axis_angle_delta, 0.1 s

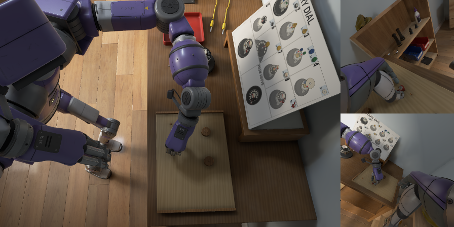R 311 -182 1202, 0 0 -100, 97 25 0, 96, tips 15 -12 123, 21 106 124, 4 106 125, -13 107 122. L 487 -18 896, -1 -1 -100, 14 99 -1, 12, tips 15 -27 125, 15 -66 125, 6 -44 74, -10 -40 66. Base. Camera 531 -255 1732, -10 39 -92, 95 30 2

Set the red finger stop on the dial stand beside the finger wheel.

right position: 0.0 0.0 0.0; thumb: 0.0 0.0 0.0
left position: 0.0 0.0 -1.1; rotation: 0.07 -0.13 0.99 0.2; gripper: 1.2; thumb: 0.0 0.0 0.0; index: -0.1 0.0 0.0; middle: 0.0 0.0 0.0; ring: 0.0 0.0 0.0
base: 0.0 0.0 0.0
